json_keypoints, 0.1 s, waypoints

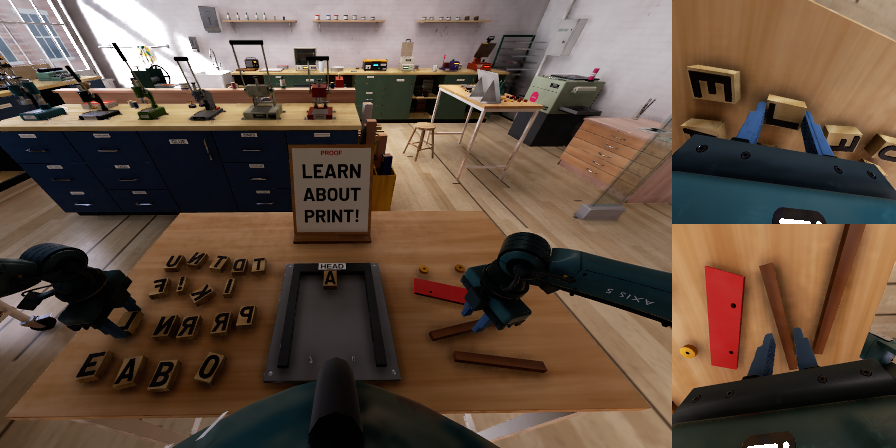R 359 -304 53, 0 0 -100, -98 -21 0, 27. L 369 489 24, 0 0 -100, 99 11 0, 48. Base. Head 0 40. Camera 115 0 534, 76 0 -64, 0 -100 0
{"right": {"points": [358.9, -303.6, 172.9, 381.3, -298.8, 52.9, 335.8, -308.8, 53.0]}, "left": {"points": [369.1, 489.2, 143.6, 402.6, 493.3, 23.5, 334.9, 485.6, 23.7]}, "base": [0.0, 0.0, 0.000], "head": [0.000, 0.700]}

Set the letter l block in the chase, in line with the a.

{"right": {"points": [358.7, -303.8, 173.9, 381.2, -299.1, 53.9, 335.7, -309.1, 54.0]}, "left": {"points": [370.1, 486.1, 180.1, 401.5, 489.0, 60.1, 338.7, 481.9, 60.2]}, "base": [-0.2, 0.2, 0.000], "head": [-0.006, 0.699]}
